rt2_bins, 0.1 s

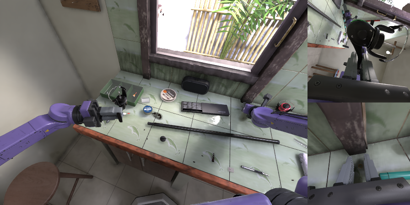R 536 -631 23, 71 -41 -57, -50 -86 0, 26. L 436 71 239, -9 -100 -1, 13 -2 99, 14. Base. Head -9 50. Camera 126 -12 657, 63 -10 -77, -15 -99 0

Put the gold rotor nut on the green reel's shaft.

0 128 128 127 128 128 128 183 128 128 128 128 128 128 255 128 128 128 128 128
